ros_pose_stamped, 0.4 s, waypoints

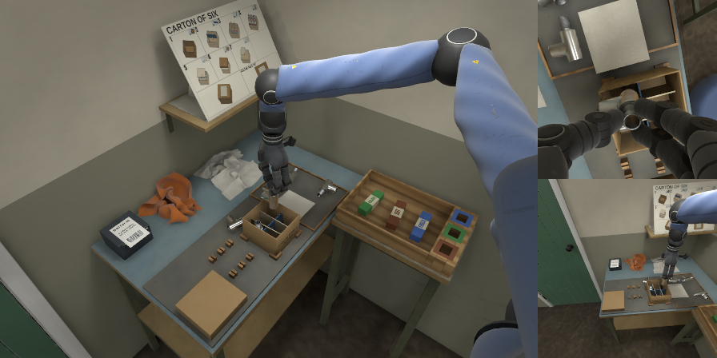R 823 -329 197, -2 1 -100, -100 6 2, 7, tips 0 -15 176, 15 16 178, -15 15 178. Base. Camera 147 194 988, 60 -45 -67, -60 -80 0
pose: {position: {x: 0.8227, y: -0.3293, z: 0.1973}, orientation: {x: 0.686, y: -0.728, z: -0.010, w: 0.005}}
gripper: {position: 0.0073}
thumb: {thumb_x: 0.0000, thumb_y: -0.0145, thumb_z: 0.1757}
index: {index_x: 0.0152, index_y: 0.0158, index_z: 0.1776}
middle: {middle_x: -0.0152, middle_y: 0.0148, middle_z: 0.1776}
base: {forward: 0.0000, left: 0.0000, turn_left: 0.000}

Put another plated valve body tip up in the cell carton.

pose: {position: {x: 0.8226, y: -0.3297, z: 0.1578}, orientation: {x: 0.684, y: -0.730, z: -0.010, w: 0.006}}
gripper: {position: 0.0000}
thumb: {thumb_x: 0.0000, thumb_y: -0.0029, thumb_z: 0.1706}
index: {index_x: 0.0152, index_y: 0.0072, index_z: 0.1744}
middle: {middle_x: -0.0152, middle_y: 0.0053, middle_z: 0.1736}
base: {forward: 0.0000, left: 0.0001, turn_left: 0.000}
